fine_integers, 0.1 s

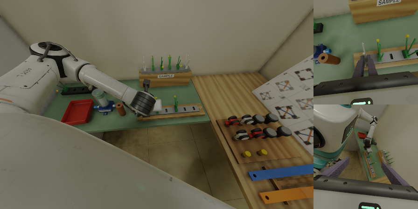R 268 -194 416, 17 80 -57, 92 8 39, 128. L 430 218 62, 48 26 -84, 49 -87 0, 13. Base. Head 24 51. Camera 139 31 527, 57 25 -78, 41 -91 0
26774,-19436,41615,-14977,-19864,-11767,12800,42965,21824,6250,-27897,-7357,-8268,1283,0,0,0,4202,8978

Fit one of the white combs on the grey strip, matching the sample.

26775,-19433,41616,-14975,-19863,-11767,12800,42874,21784,5750,-27904,-7355,-8259,0,0,0,-4,4197,8978
